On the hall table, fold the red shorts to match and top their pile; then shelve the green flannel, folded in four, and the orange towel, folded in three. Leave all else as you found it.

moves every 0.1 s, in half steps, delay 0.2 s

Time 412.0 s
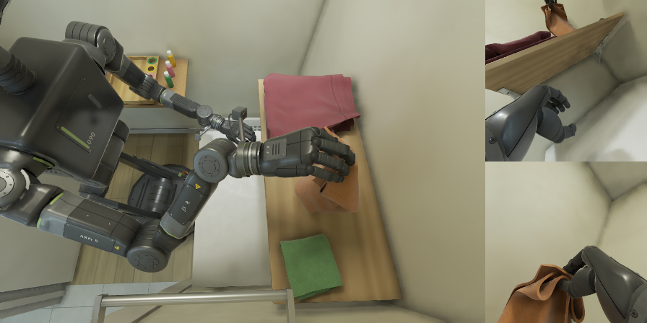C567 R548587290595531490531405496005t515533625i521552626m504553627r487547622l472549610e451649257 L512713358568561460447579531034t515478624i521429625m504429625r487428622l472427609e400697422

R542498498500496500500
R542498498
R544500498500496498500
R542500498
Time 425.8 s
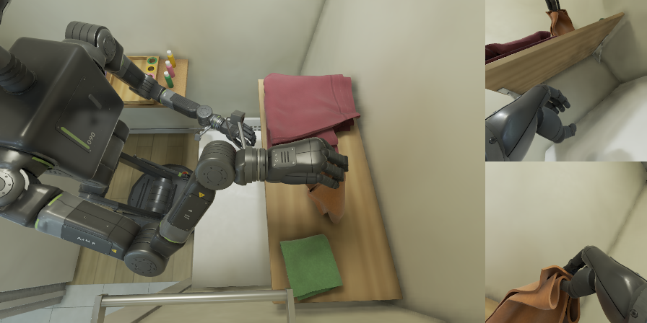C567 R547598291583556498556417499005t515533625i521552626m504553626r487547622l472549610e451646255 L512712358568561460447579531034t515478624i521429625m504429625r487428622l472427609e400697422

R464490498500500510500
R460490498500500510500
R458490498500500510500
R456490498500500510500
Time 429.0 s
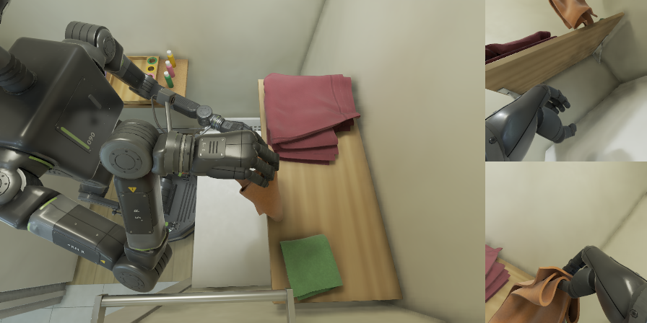C567 R515595290567574498574433498005t515532626i521552626m504552626r487547622l472549610e450639248 L512712358568561460447579531034t515478624i521429625m504429625r487428622l472427609e400697422

hold
hold
hold
hold
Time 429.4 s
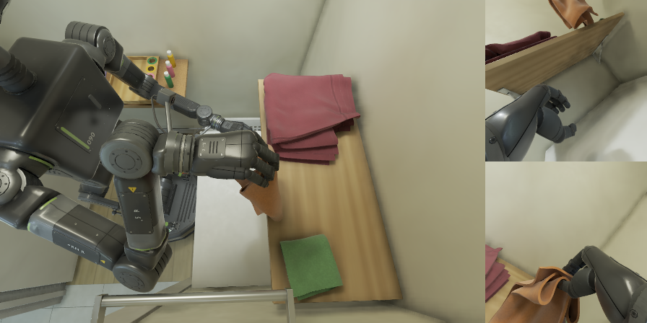C567 R515595290567574498574433498005t515532626i521552626m504552626r487547622l472549610e450639248 L512712358568561460447579531034t515478624i521429625m504429625r487428622l472427609e400697422

hold
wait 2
Re504508512
Re508520530
Re512528548
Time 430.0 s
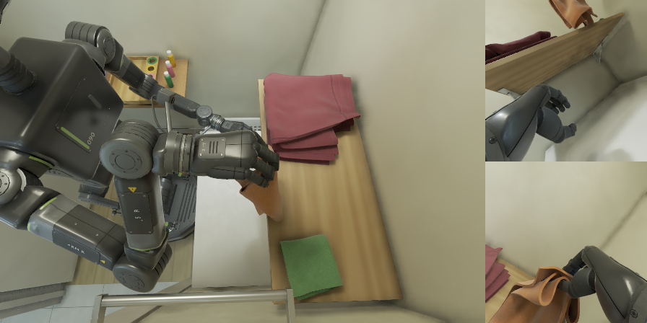C567 R515595290567574498574433498005t515532626i521552626m504552626r487547622l472549610e450639248 L512712358568561460447579531034t515478624i521429625m504429625r487428622l472427609e400697422

Re512528552
hold
hold
hold
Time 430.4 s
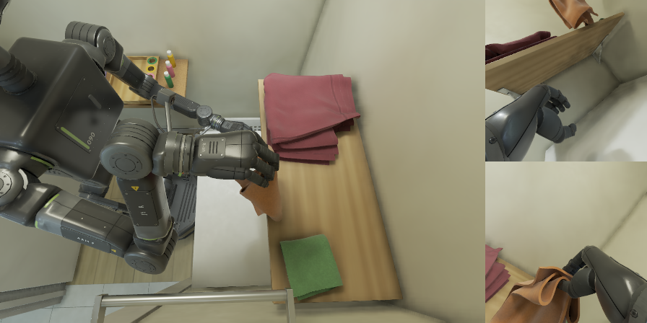C567 R516595291567574498574433499005t515532626i521552626m504552626r487547622l472549610e452644256 L512713358568561460447579531034t515478624i521429625m504429625r487428622l472427609e400697422

hold
hold
hold
hold
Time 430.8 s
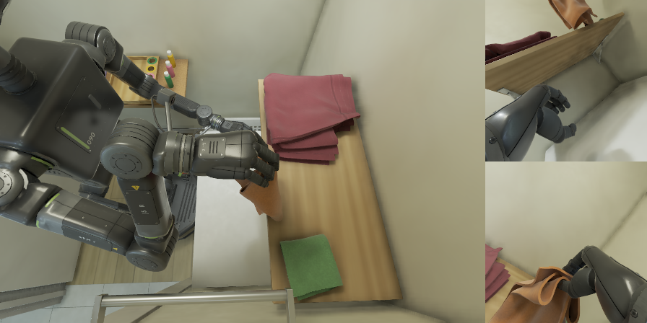C567 R515595290567574498574433498005t515532626i521552626m504552626r487547622l472549610e453644257 L512712358568561460447579531034t515478624i521429625m504429625r487428622l472427609e400697423

hold
hold
hold
hold
hold
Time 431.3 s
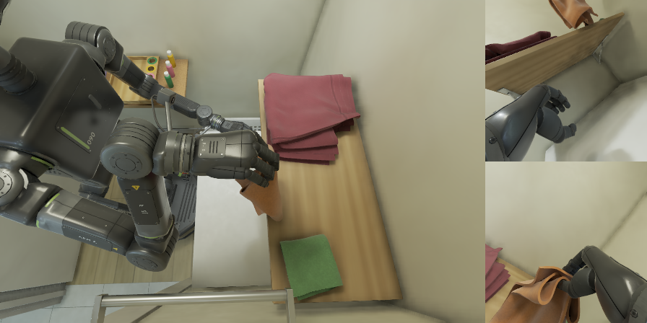C567 R515595290567574498574433498005t515532626i521552626m504552626r487547622l472549610e453644257 L512712358568561460447579531034t515478624i521429625m504429625r487428622l472427609e400697422

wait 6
R490502496
R484506492500500498500
R478510488
R476514486500498496500
R476522488
R482528492500498496500
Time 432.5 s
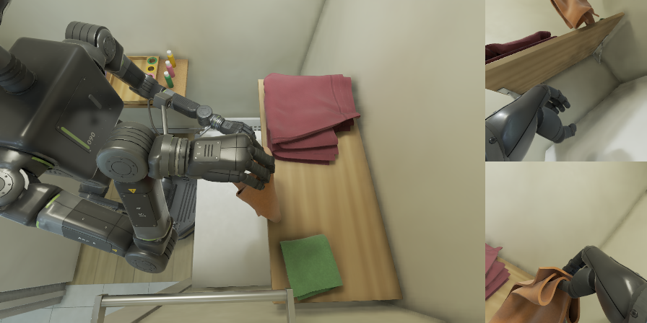C567 R513597289568573498573432498005t515532626i521552626m504552626r487547622l472549610e451648255 L512712358568561460447579531034t515478624i521429625m504429625r487428622l472427609e400697422

R492534496
R502540498
R508542500
R512540500
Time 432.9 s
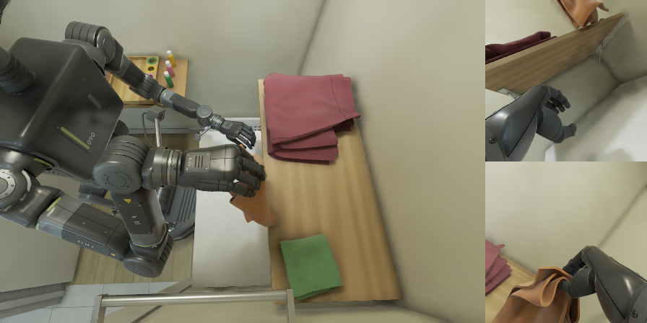C567 R510602288570572499572430499005t515533626i521552626m504552626r487547622l472549610e448653253 L512712358568561460447579531034t515478624i521429625m504429625r487428622l472427609e400697422

R514532500
R518526500500500502500
R524518502
R532516502500500502500
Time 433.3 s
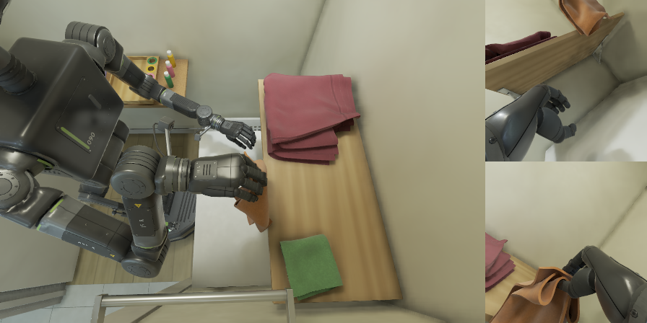C567 R513610288570572499572430499005t515532626i521552626m504552626r487547622l472549610e444660253 L512712358568561460447579531034t515478624i521429625m504429625r487428622l472427609e400697423

R538514502
R542512500500500502500
R542510500
R544510500
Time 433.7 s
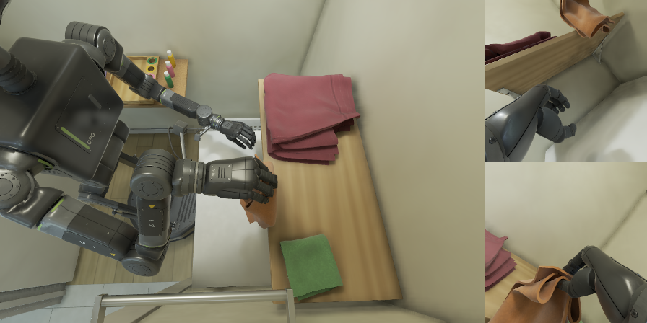C567 R519614288569573499573431499005t515532626i521552626m504552626r487547622l472549610e443661254 L512712358568561460447579531034t515478624i521429625m504429625r487428622l472427609e400697423

R546510502502500502500
R544510502
R540512502
R538516500498500502500
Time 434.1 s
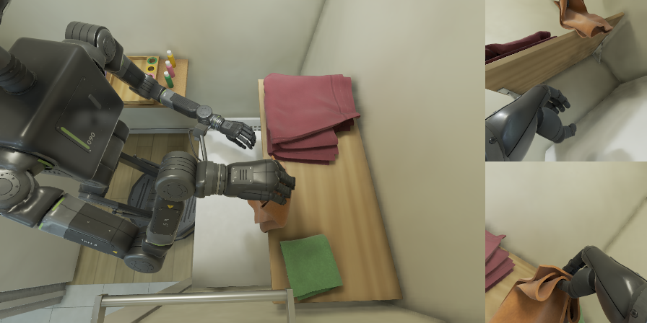C567 R528617288567574499574433499005t515532626i521552626m504552626r487547622l472549610e445661256 L512712358568561460447579531034t515478624i521429625m504429625r487428622l472427609e400697423

R536516500
R536516500500500502500
R536518502e504490498
R536518502500500502500e504482486
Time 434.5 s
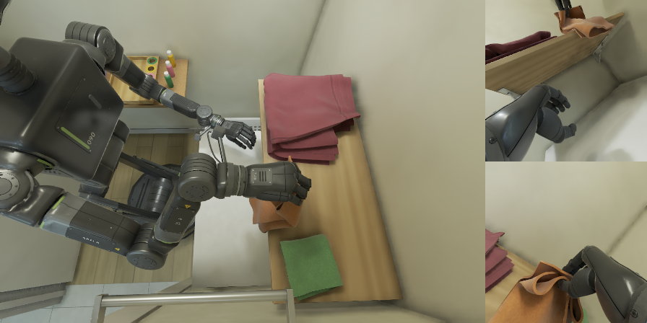C567 R537620288566575499575434499005t515532626i521552626m504552626r487547622l472549610e446659258 L512712358568561460447579531034t515478624i521429625m504429625r487428622l472427609e400697423

R534518498500500504500e504484490
R534520498e506490502
R534520500500500502500
R534520502500500502500
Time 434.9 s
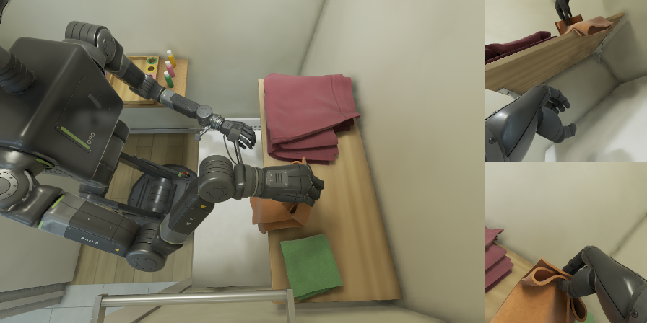C567 R545624288565576499576435499005t515532626i521552626m504552626r487547622l472549610e447657257 L512712358568561460447579531034t515478624i521429625m504429625r487428622l472427609e400697422

R532520502500500502500e508488502
R530520502500500502500e506482492
R528520498500500502500e506484494
R524516500e506490502
